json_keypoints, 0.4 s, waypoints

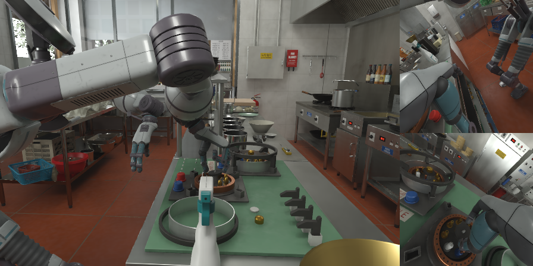R 679 152 99, 0 1 -100, 99 -12 0, 31, tips 21 23 153, 22 92 155, 9 55 79. L 387 260 87, -1 0 -100, 12 99 0, 119, tips 21 37 138, 30 -151 138, 6 -152 139. Camera 530 -848 466, 8 97 -22, 100 -9 1
{"right": {"points": [678.9, 150.9, 219.3, 653.6, 155.1, 99.4, 703.8, 149.0, 99.3], "thumb": [21.4, 22.7, 153.1], "index": [22.0, 92.0, 154.7], "middle": [8.5, 55.2, 78.8]}, "left": {"points": [388.1, 260.7, 206.9, 395.8, 329.3, 86.6, 379.2, 191.3, 87.2], "thumb": [20.9, 37.4, 138.0], "index": [29.7, -151.4, 138.0], "middle": [6.3, -152.5, 138.8]}}

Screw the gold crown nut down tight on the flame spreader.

{"right": {"points": [706.1, 78.4, 242.3, 678.4, 86.4, 122.1, 735.9, 71.7, 122.6], "thumb": [21.4, 16.8, 153.1], "index": [20.9, 99.6, 154.8], "middle": [8.5, 55.2, 86.0]}, "left": {"points": [387.5, 260.5, 207.2, 395.3, 329.1, 87.0, 378.6, 191.1, 87.5], "thumb": [21.0, 37.5, 137.9], "index": [29.7, -151.4, 137.9], "middle": [6.3, -153.0, 138.5]}}
